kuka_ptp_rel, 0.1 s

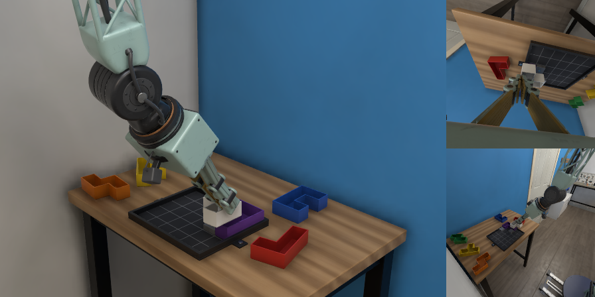R joints -19 39 127 27 -26 -14, 806 190 105, 62 0 -79, -6 100 -5, 0. Torso joints 167. Camera 127 -513 607, 64 67 -37, 72 -69 0

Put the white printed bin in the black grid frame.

PTP_REL {A1 -0.74, A2 0.33, A3 1.39, A4 -0.85, A5 -2.55, A6 2.78}
GRIP(0.0)
